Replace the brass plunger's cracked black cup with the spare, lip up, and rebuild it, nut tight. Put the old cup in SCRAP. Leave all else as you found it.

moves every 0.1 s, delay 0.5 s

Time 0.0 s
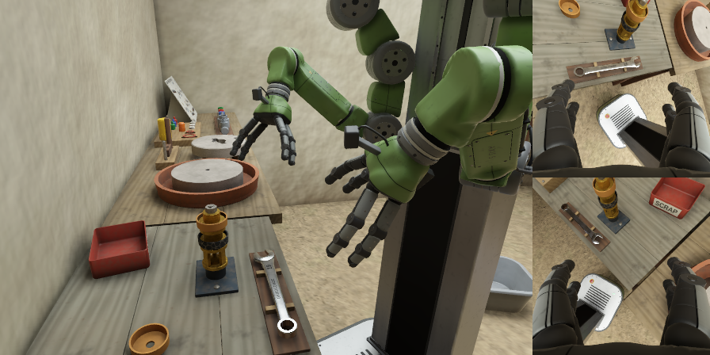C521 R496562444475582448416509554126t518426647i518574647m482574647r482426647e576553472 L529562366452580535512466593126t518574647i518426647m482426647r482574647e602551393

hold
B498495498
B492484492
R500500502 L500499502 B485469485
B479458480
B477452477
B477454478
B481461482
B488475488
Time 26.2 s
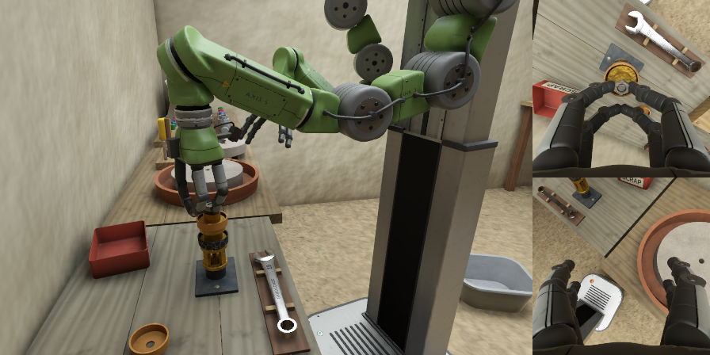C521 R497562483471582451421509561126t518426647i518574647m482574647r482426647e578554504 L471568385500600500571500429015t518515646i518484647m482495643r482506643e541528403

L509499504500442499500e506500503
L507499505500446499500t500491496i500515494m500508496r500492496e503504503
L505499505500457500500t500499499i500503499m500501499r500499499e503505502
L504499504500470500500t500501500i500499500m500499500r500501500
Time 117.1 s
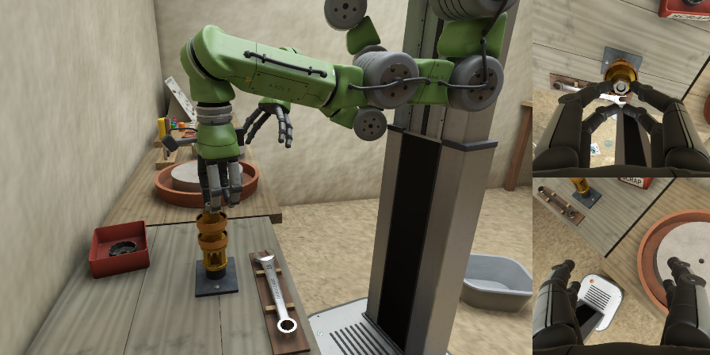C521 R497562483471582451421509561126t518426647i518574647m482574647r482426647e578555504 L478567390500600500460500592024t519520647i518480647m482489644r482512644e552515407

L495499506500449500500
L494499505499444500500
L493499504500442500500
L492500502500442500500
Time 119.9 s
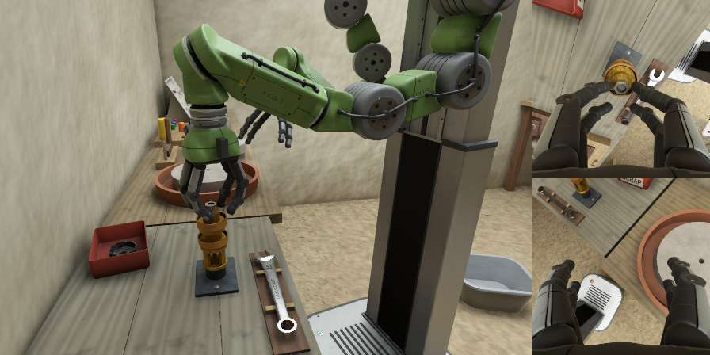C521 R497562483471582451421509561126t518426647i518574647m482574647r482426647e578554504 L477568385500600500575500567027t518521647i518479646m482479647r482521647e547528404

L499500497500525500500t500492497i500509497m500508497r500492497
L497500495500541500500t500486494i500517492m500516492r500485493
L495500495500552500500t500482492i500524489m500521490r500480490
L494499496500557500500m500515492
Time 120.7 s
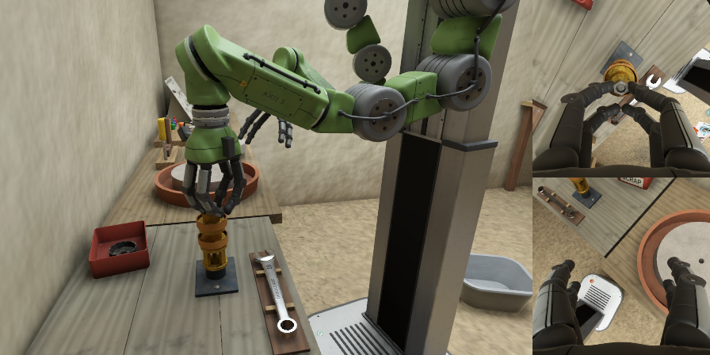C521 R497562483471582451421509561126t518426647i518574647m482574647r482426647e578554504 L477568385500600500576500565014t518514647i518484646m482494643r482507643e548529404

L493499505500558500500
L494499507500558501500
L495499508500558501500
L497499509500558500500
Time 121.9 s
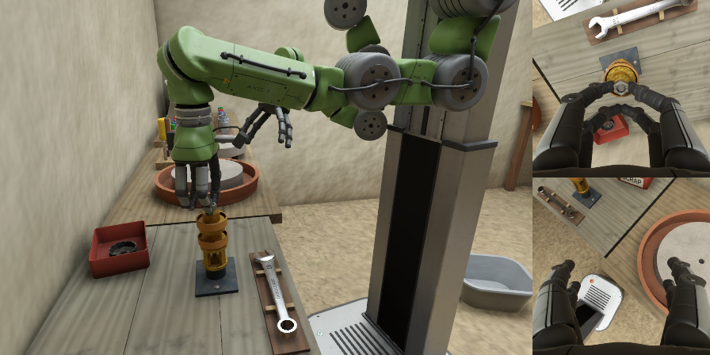C521 R497562483471582451421509561126t518426647i518574647m482574647r482426647e578555504 L469568388500600500488500401013t518514647i518485646m482495643r482506643e544515406

L511499502500558500500i500520491e507505501
L511499500500558500500t500485494i500518493m500508496r500491496e507505500
L510499498500558500500e506504500
L509499496500558499500e505503499
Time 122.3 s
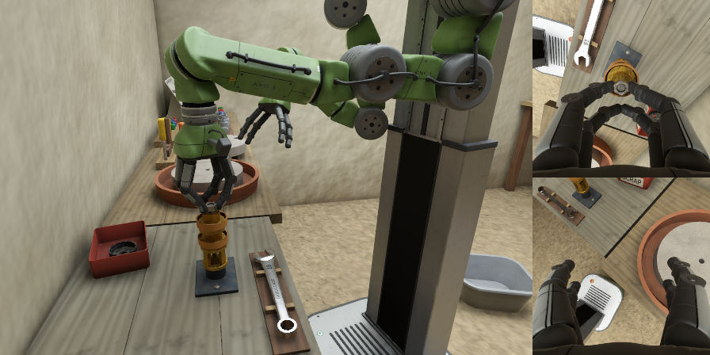C521 R497562483471582451421509561126t518426647i518574647m482574647r482426647e578554504 L471568392500600500418500442013t518514647i518485646m482495643r482506643e547512407

L508500495500556500500t500489496i500514495m500506497r500493497e504502499
L506500495500547500500t500496498i500505498m500502499r500498499e503503498
L505500495500535500500t500501500i500499500m500499500r500501500
L503500497500519500500t500501500m500499500
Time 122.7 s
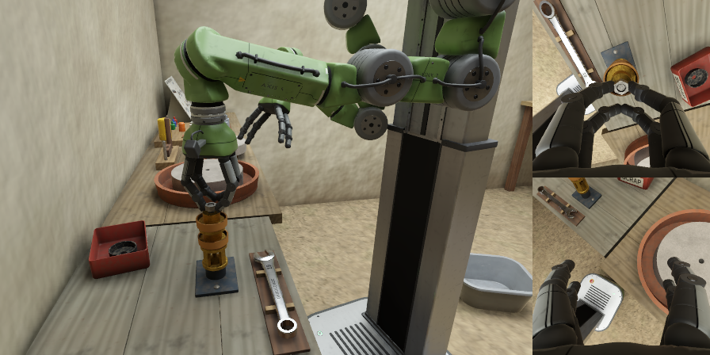C521 R497562483471582451421509561126t518426647i518574647m482574647r482426647e578554504 L475568392500600500402500521013t518514647i518485646m482495643r482506643e550514408

L502500499500507500500t500501500i500498500m500498500r500502500
L501500500t500502500i500497500m500498500r500502500
Lt500505499i500494500m500492501r500507501
Lt500506499i500491501m500490502r500510502
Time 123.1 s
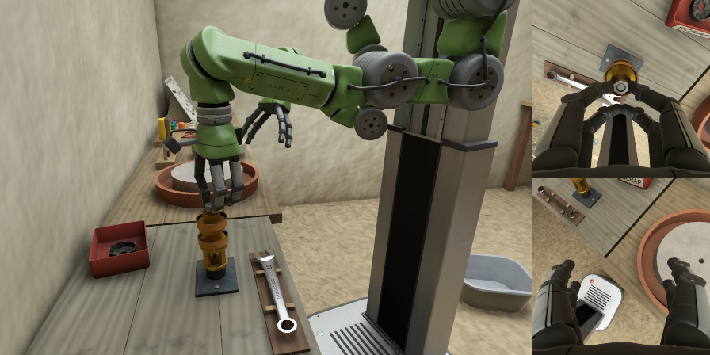C521 R497562483471582451421509561126t518426647i518574647m482574647r482426647e578554504 L478568390500600500450500587015t519515647i518484646m482494643r482507643e552515407

Lt500504499i500494500m500489502r500510502
Lt500501500i500499500m500492502r500507502
L500499502500491500500i500502500r500505501
L499499503500479500500r500503501
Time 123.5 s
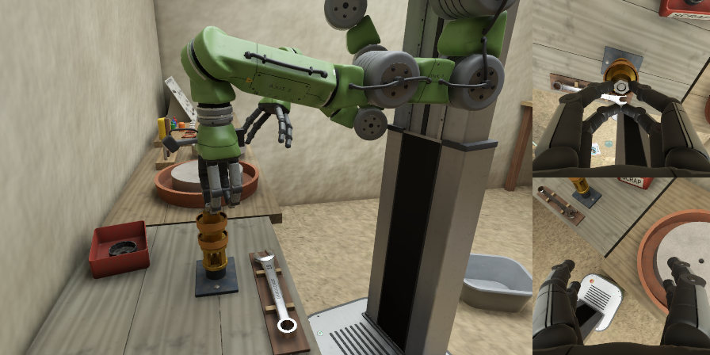C521 R497562483471582451421509561126t518426647i518574647m482574647r482426647e578555504 L478568390500600500460500592019t519518648i518483646m482492644r482509644e553515407

L498499505500464500500
L496499506500452500500m500499500
L494499505500445500500
L493499504500443500500
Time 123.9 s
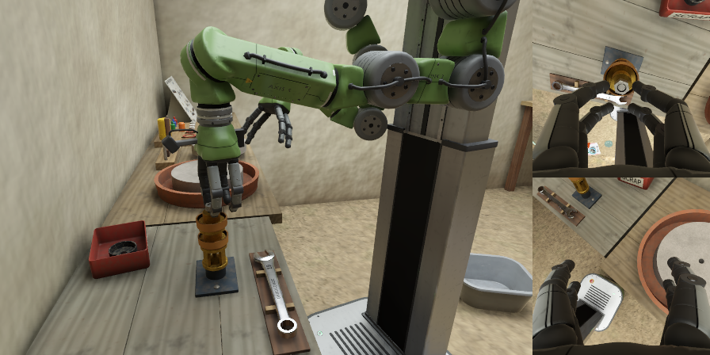C521 R497562483471582451421509561126t518426647i518574647m482574647r482426647e578555504 L478568390500600500459500591030t519522647i518476646m482481646r482519646e553515407

L493500502500443500500
L492500501500443500500
L492499499500443500500
L493499497499442500500
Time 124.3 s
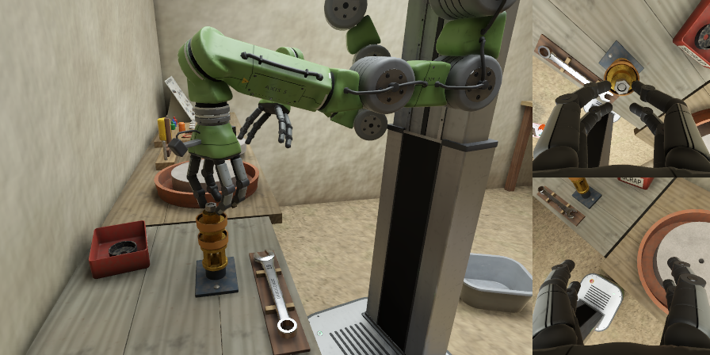C521 R497562483471582451421509561126t518426647i518574647m482574647r482426647e578555504 L476568392500600500417500555028t519522647i518478646m482479646r482521647e551517408

L494499495499442500500
L495499494500443500500
L497499493500443501500
L499500492500443501500
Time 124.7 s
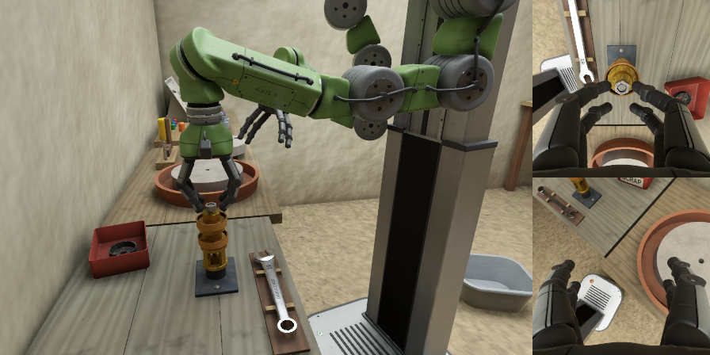C521 R497562483471582451421509561126t518426647i518574647m482574647r482426647e578555504 L473568392500600500403500476028t519522647i518478646m482479646r482521647e547521407

L500500492500443500500
L501499491500443500500
L503499492500442500500e498505496
L505499492500443500500e501503497
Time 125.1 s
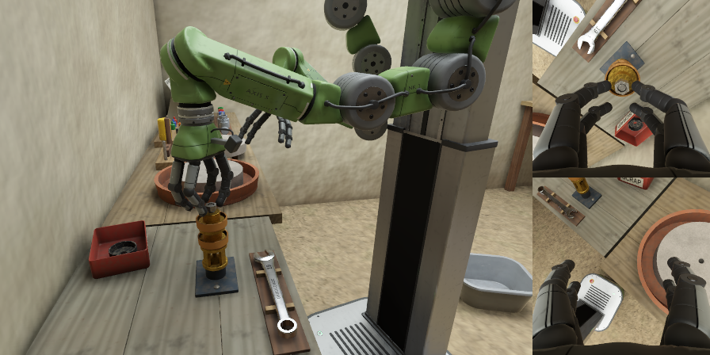C521 R497562483471582451421509561126t518426647i518574647m482574647r482426647e578555504 L470568390500600500452500412028t519522647i518478646m482479646r482521647e543524406

L507499494500443500500e503500498
L508499495500443500500e505499498
L509499496500443500500e505500499
Re500501500 L510500498500443500500e507499500
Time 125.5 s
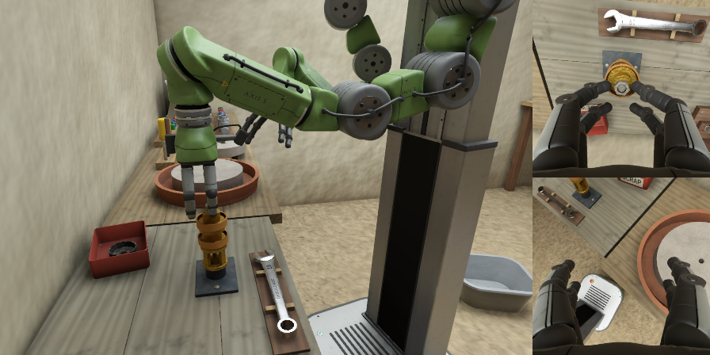C521 R497562483471582451421509561126t518426647i518574647m482574647r482426647e578554504 L470568387500600500532500405028t519522647i518478646m482479646r482521647e541528404

L509500500500443500500e507499501
Re499501500 L509500502500442500500e508498502
L509499503500442500500e506502502
L509499505500443500500t500498500i500501500r500499500e505506502
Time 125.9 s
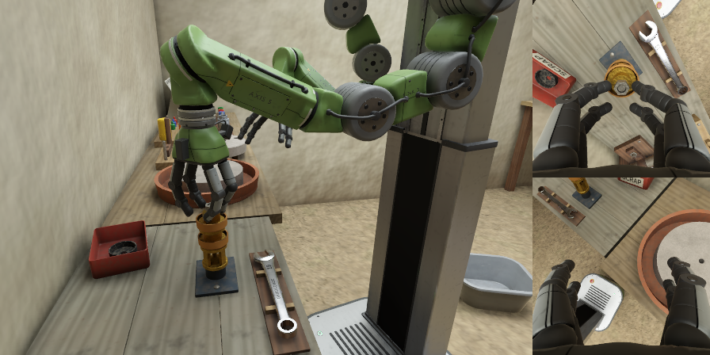C521 R497562483471582451421509561126t518426647i518574647m482574647r482426647e578554504 L472568384500600500592500460028t519522647i518478646m482479646r482521647e543528403

L507500505500450500500t500494500i500506500m500504500r500495500
L504500505500462500500i500510500
L503500503500477500500t500494500i500505500m500504500r500495500
Lt500495500i500499500m500504500r500495500
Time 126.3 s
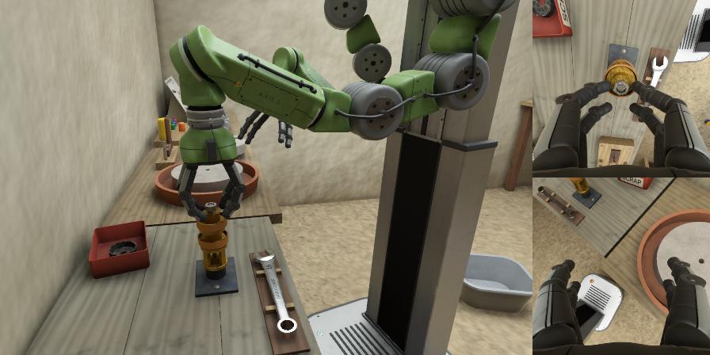C521 R497562483471582451421509561126t518426647i518574647m482574647r482426647e578554504 L476568384500600500592500540028t519522647i518478646m482479646r482521647e546528404

L501499499500507500500t500499500m500504500r500495500
L499499497500521500500m500504500
L497500495500536500500t500497499i500504499m500501500r500498499
L495500495500548500500t500490496i500513495m500509496r500490495
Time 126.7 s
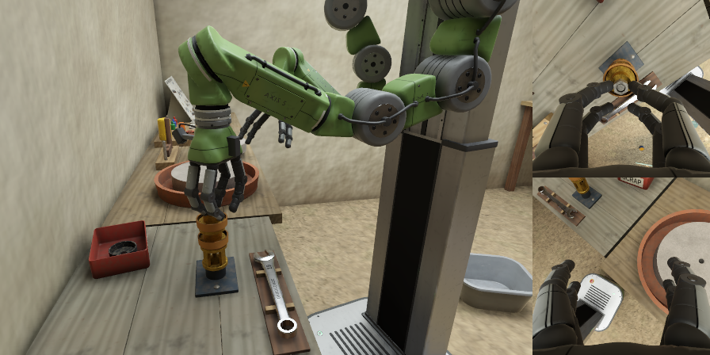C521 R497562483471582451421509561126t518426647i518574647m482574647r482426647e578555504 L478568386500600500553500585020t519517647i518482647m482481646r482518647e548531405

L494499496500555500500t499484493i500522491m500517492r500483491
L493499497500557500500t499482492i500524489m500520490r500481490
L492499499500557500500m500514493r500487493e496487499
Re502498500 L492499500500558501500r500488494e496485500
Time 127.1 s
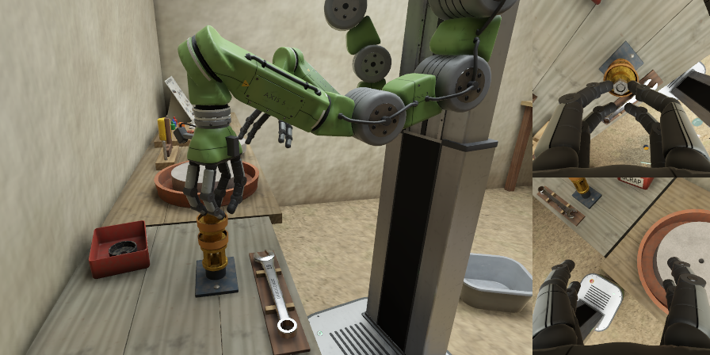C521 R497562483471582451421509561126t518426647i518574647m482574647r482426647e578555504 L478568386500600500557500582019t519515647i518481647m482485646r482513647e548531405

L492499502500558501500
L493499504500557501500
L494499506500557500500
L495499507500557500500
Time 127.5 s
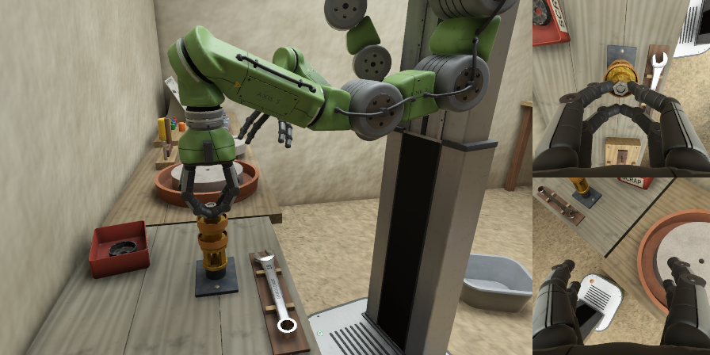C521 R497562483471582451421509561126t518426647i518574647m482574647r482426647e578555504 L475568384501600500599499512015t518514647i518483646m482493643r482504642e546527404

L496499509500557500500
L498499510500557501500
L501499510500557501500
Re499501500 L502499510500557500500e504489504
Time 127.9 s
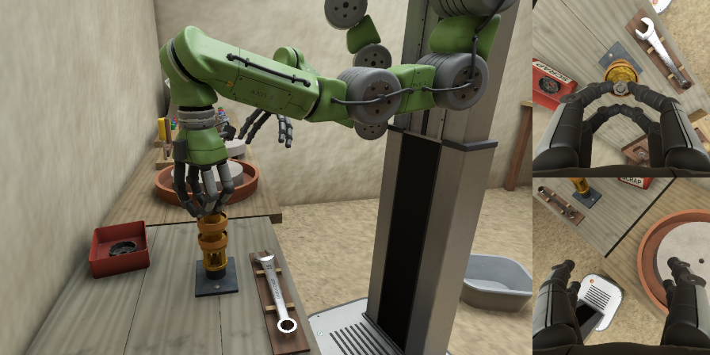C521 R497562483471582451421509561126t518426647i518574647m482574647r482426647e578554504 L472568384500600500582500443015t518514647i518483646m482493643r482504642e544521404

L504500509500558500500e504489504
Re500500500 L506500509500558500500e506490503
L507500508500557500500
L509500507500557499500
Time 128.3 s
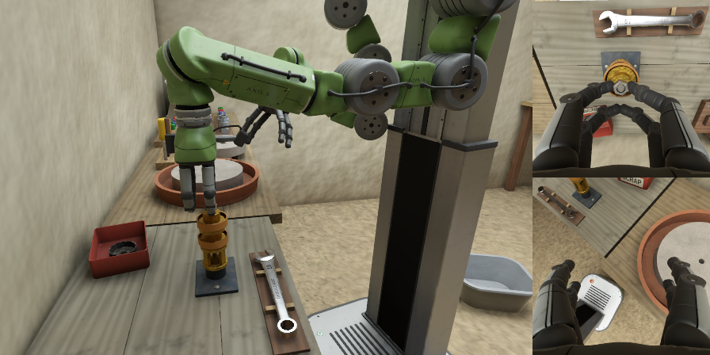C521 R497562483471582451421509561126t518426647i518574647m482574647r482426647e578554504 L470568388500600500503500400015t518514647i518483646m482493643r482504642e544518405

L510500505500557499500e507499502
L510500503501558500500e508504501
L511500501501557500500e507507500
L511500499500557500500e507504500
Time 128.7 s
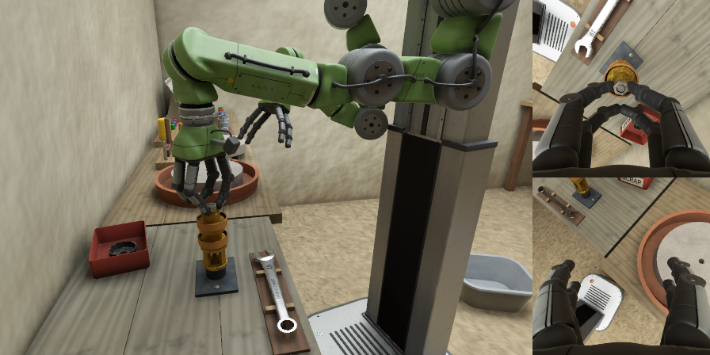C521 R497562483471582451421509561126t518426647i518574647m482574647r482426647e578554504 L470568391500600500436499423015t518514647i518483646m482493643r482504642e546514407

L510500497500558500500e506503499
L509500495500557499500t500482492e505504499
L507500495500550499500t500486494i500520492m500509496r500492497e503503498
L506500495500539500500t500495497i500509496m500498500r500503501e502501499
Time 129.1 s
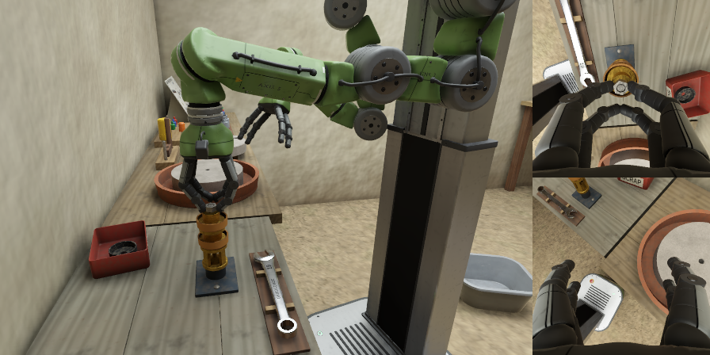C521 R497562483471582451421509561126t518426647i518574647m482574647r482426647e578554504 L474568392500600500400500506015t519514647i518483646m482493643r482504642e549513408

L504500497500523500500t499505499i500498499m500488503r500514503e502501499
L502500499500510500500t499507500i500496500m500486504r500516504
Lt499507500i500495501m500488503r500514503
L501499500i500496501
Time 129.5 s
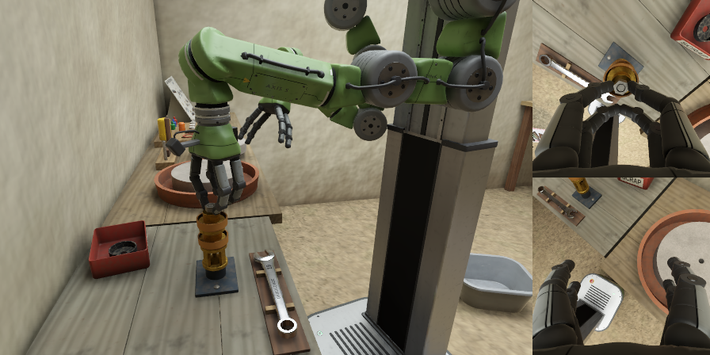C521 R497562483471582451421509561126t518426647i518574647m482574647r482426647e578555504 L477568391500600500436500577015t519514647i518483646m482493643r482504642e552514408

L501499500500499500500
L500499501500491500500t501500500i500499500
L499499503500479500500t500499500
L498499505500464500500
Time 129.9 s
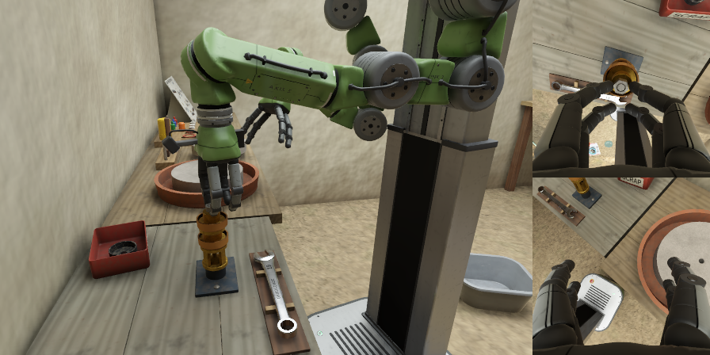C521 R497562483471582451421509561126t518426647i518574647m482574647r482426647e578555504 L478568390500600500460500592020t518518646i518482646m482485645r482514645e553515407

L496500505500452500500i500501500
L494500505500444500500
L493499504500442500500
L492499503500442500500
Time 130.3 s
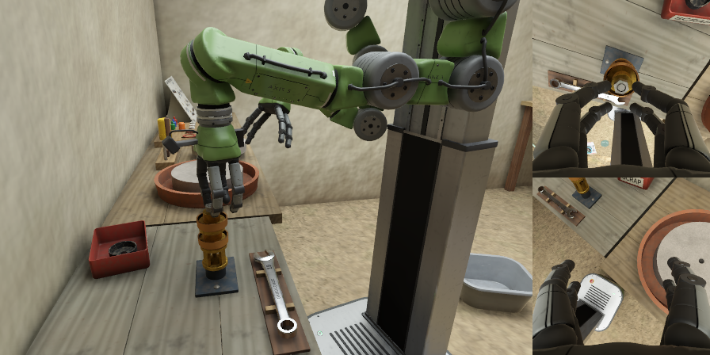C521 R497562483471582451421509561126t518426647i518574647m482574647r482426647e578555504 L478568390500600500452500588028t518522646i518478647m482479647r482521646e552515407

L492499501500442500500
L493500498500442500500
L493499496500442500500
L494499495499442500500
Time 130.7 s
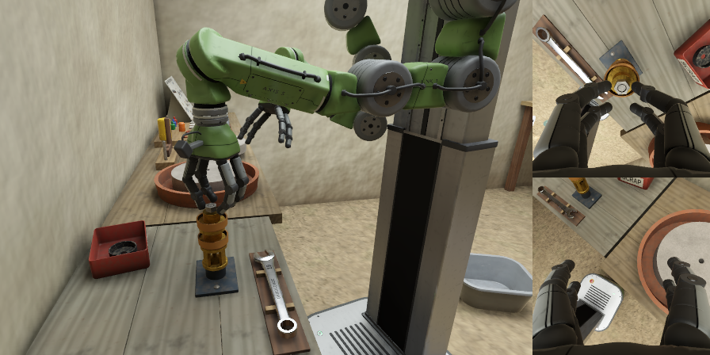C521 R497562483471582451421509561126t518426647i518574647m482574647r482426647e578555504 L476568392500600500407500536027t518521646i518479647m482479647r482522646e550518408

L495499494499442500500
L497500493500443500500
L498499492500442501500
L500499491500442500500
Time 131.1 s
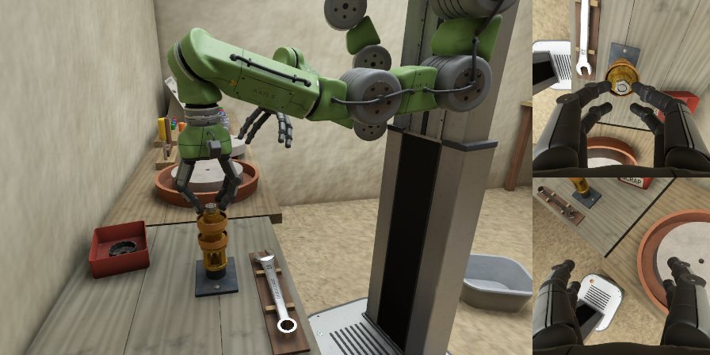C521 R497562483471582451421509561126t518426647i518574647m482574647r482426647e578555504 L472568392500600500411501455027t518521646i518479647m482479647r482522646e546522407

L502499491500442500500
L504500492500442500500
L505500493500442500500e501504497
L507499494500442500500e504499498
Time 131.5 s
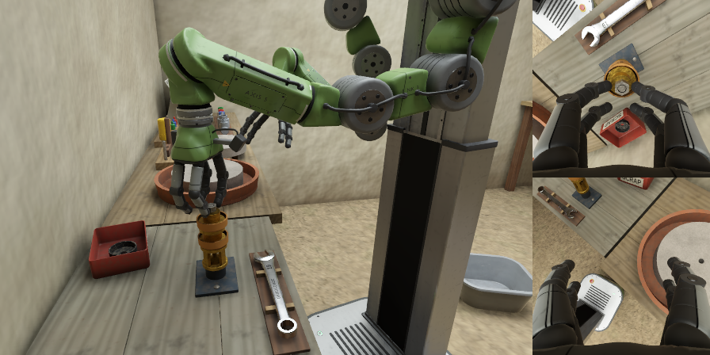C521 R497562483471582451421509561126t518426647i518574647m482574647r482426647e578555504 L470568389500600500473500404027t518521646i518479647m482479647r482522646e542525406

Re501499500 L508499495500442500500e507496499
L509499497500442500500e506500500
L510500498500442500500e507501500
Re500500500 L509499500500442500500e508499501
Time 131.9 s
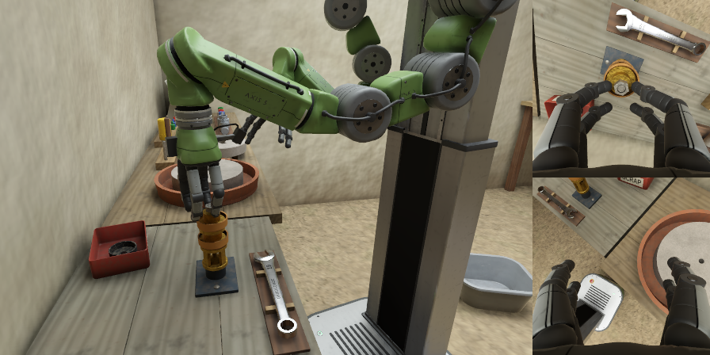C521 R497562483471582451421509561126t518426647i518574647m482574647r482426647e578555504 L470568386500600500545500411027t518521646i518479647m482479647r482522646e541529404

L510500502500442500500e508499502
L509499503500442500500e506503503
L508499505500443500500i500501500m500501500r500499500e505506503
L507500506500450500500t500494500i500505500m500505500r500495500
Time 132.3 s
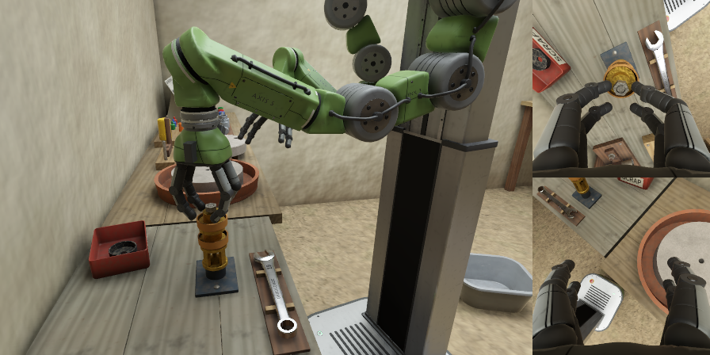C521 R497562483471582451421509561126t518426647i518574647m482574647r482426647e578554504 L473568384500600500599500484027t518521646i518479647m482479647r482522646e544529403

L504499505500461500500t500491500
L503499503500476500500t500496500i500505500m500505500r500495500
Lt500496500i500505500m500505500r500495500
L500500499500507500500t500501500i500501500m500505500r500495500
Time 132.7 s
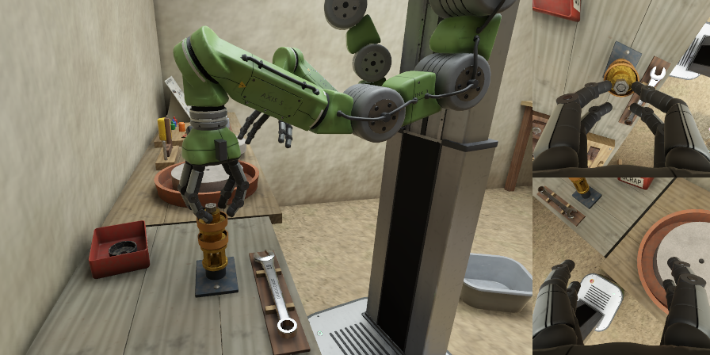C521 R497562483471582451421509561126t518426647i518574647m482574647r482426647e578554504 L477568385500600500578500562027t518521646i518479647m482479647r482522646e547529404

L499500498500521500500t500498499i500504499m500502499r500498499
L498501496500536499500t500492497i500512495m500510496r500491496
L496501495500549499500t500485494i500521491m500517492r500484492
L494500496500556500500t500483493i500524489m500519491r500481491
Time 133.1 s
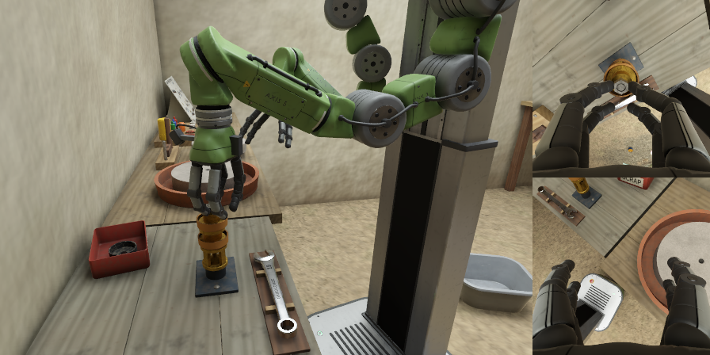C521 R497562483471582451421509561126t518426647i518574647m482574647r482426647e578555504 L478568386500600500540500592017t518516647i518483647m482484647r482517646e548532405

L493500498500559500500t500483493i500525489
Re500501500 L492500500500558500500e495486499
L492500502500558500500e495486500
Re500500500 L493500504500559500500e495487500
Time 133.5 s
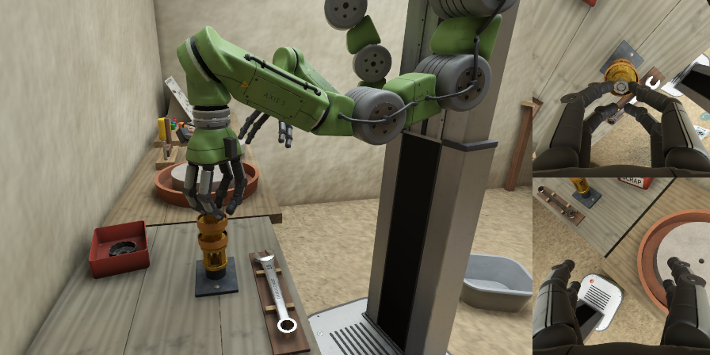C521 R497562483471582451421509561126t518426647i518574647m482574647r482426647e578555504 L477568385500600500570500571016t518515646i518483647m482491645r482510644e548530404

L493501505500559500500e495489501
Re500500500 L494501507500559500500e496488502
L496500508500558500500
L498500510500558499500
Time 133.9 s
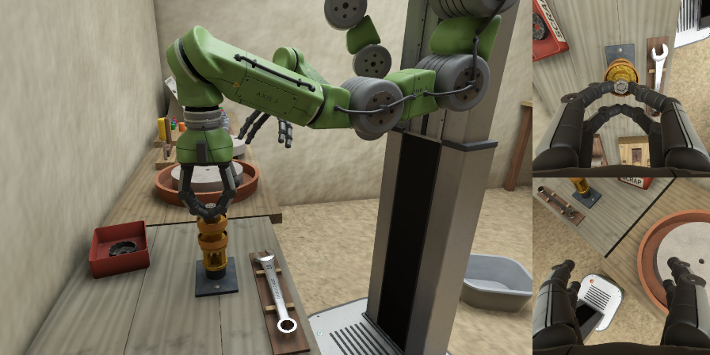C521 R497562483471582451421509561126t518426647i518574647m482574647r482426647e578555504 L474568383500600500600500496015t518514646i518484647m482495643r482506643e546526404

L499501510500558499500
L501501510500558500500
L504500510500559500500
L505500510500558500500
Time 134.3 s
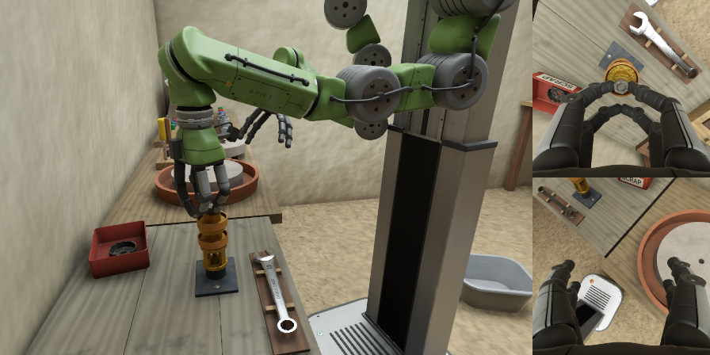C521 R497562483471582451421509561126t518426647i518574647m482574647r482426647e578554504 L470568385500600500563500423015t518514646i518484647m482495643r482506643e544521404

L507501509500558500500
Re499501500 L509500507500558500500e508490504
L510501506500558500500e508492503
L510501504500558500500e508498503
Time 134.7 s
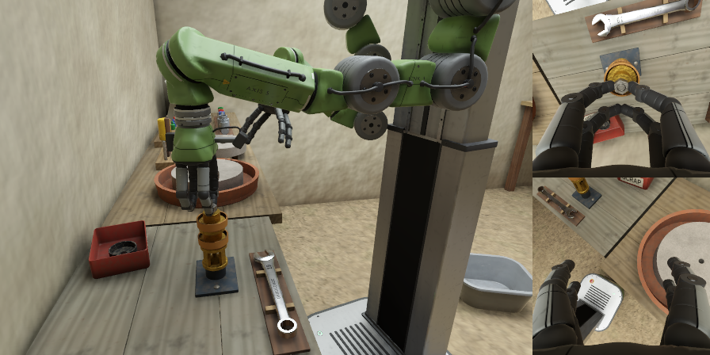C521 R497562483471582451421509561126t518426647i518574647m482574647r482426647e578554504 L469568388500600500496500400015t518515647i518484647m482495643r482506643e544517405

L511501502500558500500e508505502
L511500500500558500500e508507501
L510501498500558500500e508504500
L510501496500558500500e507503499
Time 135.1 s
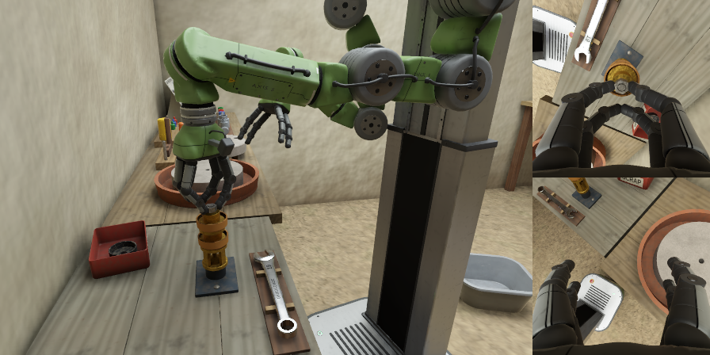C521 R497562483471582451421509561126t518426647i518574647m482574647r482426647e578554504 L471568392500600500417500445015t518515647i518484647m482495643r482506643e546513407

L509500495500558500500t500485493i500522490m500511494r500489495e506503499
L507500494500550500500t500493498i500510497m500505498r500495498e504503498
L505500495500540500500t499500500i500499500m500499500r500501500e503502498
L503501497500524500500t500501500
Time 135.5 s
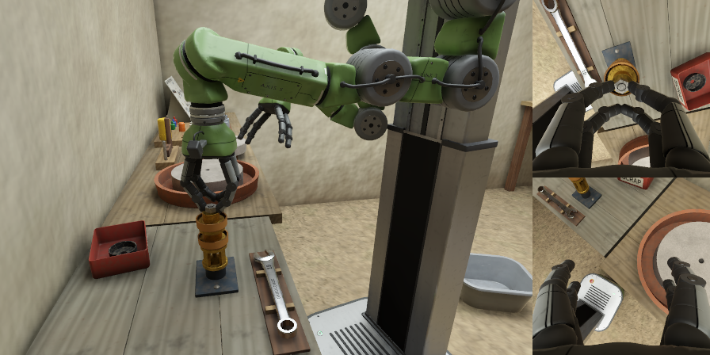C521 R497562483471582451421509561126t518426647i518574647m482574647r482426647e578554504 L475568393500600500401500515015t518515647i518484647m482495643r482506643e550514408

L502501499500510500500t500502500i500498500m500498500r500502500
Lt500503500i500498500m500498500r500502500
Lt500505500i500496500m500497500r500503500
Lt500507500i500494500m500490502r500509502
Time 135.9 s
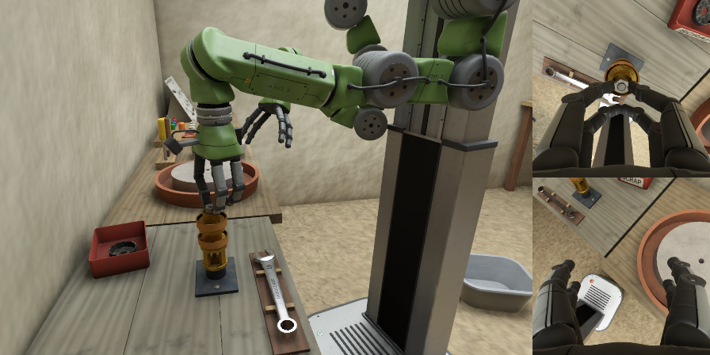C521 R497562483471582451421509561126t518426647i518574647m482574647r482426647e578555504 L478568391500600500447500585015t518515647i518484647m482494643r482506643e552515408

Lt500506500m500489503r500510503
Li500498500m500490503r500509503
L500499500500494500500t500499500i500501500r500506502
L499499502500483500500m500497501
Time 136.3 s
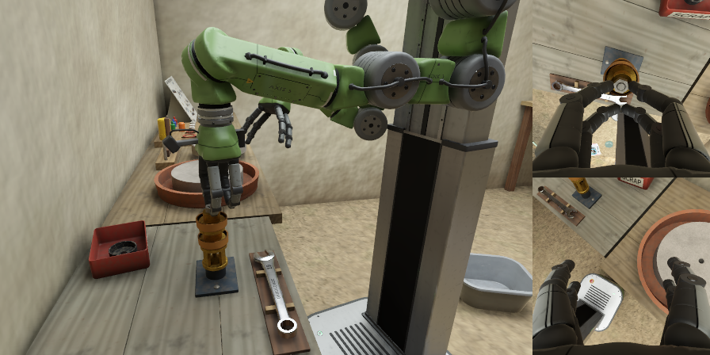C521 R497562483471582451421509561126t518426647i518574647m482574647r482426647e578555504 L478568390500600500460500592020t518517647i518482647m482492643r482509643e553515407

L498499504500469500500m500498500r500502500
L497499506500455500500
L495499506500446500500r500501500
L493499505500443500500
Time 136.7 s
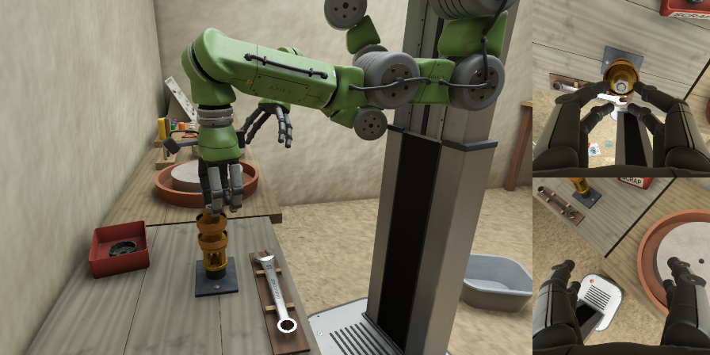C521 R497562483471582451421509561126t518426647i518574647m482574647r482426647e578555504 L478569390500600500459500591031t518524647i518477647m482481646r482518646e553515407

L492499503500443501500
L492499501500443501500
L493500499500442500500
L493500497500442500500
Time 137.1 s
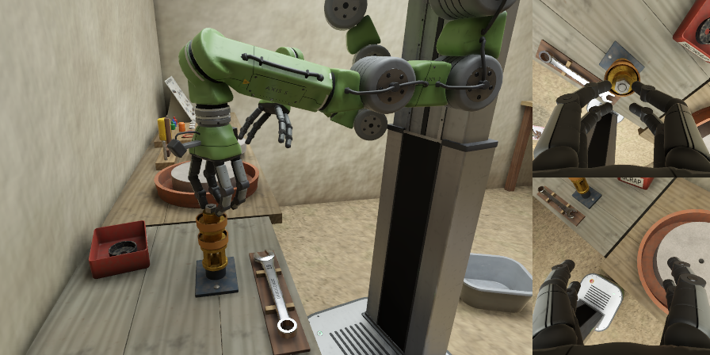C521 R497562483471582451421509561126t518426647i518574647m482574647r482426647e578555504 L477568391500600500426500568028t518522647i518478647m482479646r482521646e551517408

L493499496500442500500
L495499494500443500500
L496499493500443500500
L498499492500443500500
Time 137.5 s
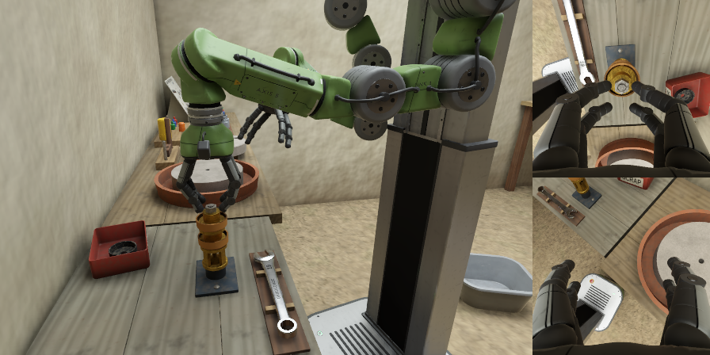C521 R497562483471582451421509561126t518426647i518574647m482574647r482426647e578555504 L473568393500600500402500482027t518522647i518478647m482479646r482521646e548521408

L499499492500442500500
L501500491500443500500
L503500491499442500500
L505499492499442500500e500505497
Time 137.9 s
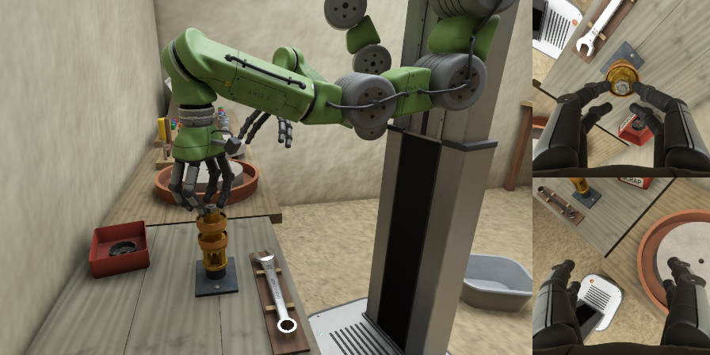C521 R497562483471582451421509561126t518426647i518574647m482574647r482426647e578555504 L470568390500600500447500415027t518522647i518478647m482479646r482521646e544524406

L506499494500443500500e503502498
L507499495500443501500e505500498
Re500500500 L509499496500443500500e507498499
L510499497500442500500e507499500
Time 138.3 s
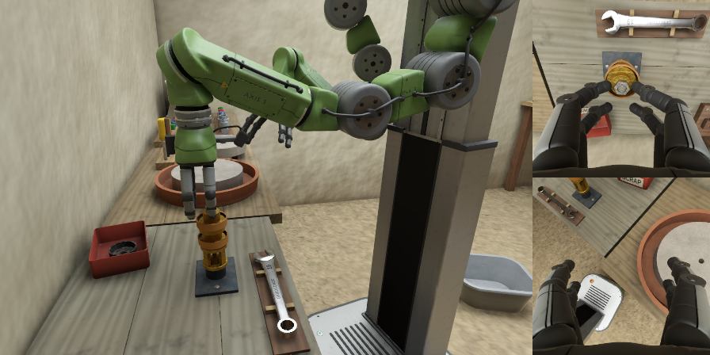C521 R497562483471582451421509561126t518426647i518574647m482574647r482426647e578555504 L470568387500600500527500404027t518522647i518478647m482479646r482521646e541527404

Re499501500 L510500499500442500500e508499501
L509500501500442500500e507499502
L509500503500443500500e507501502
L508499505500443500500e505505503
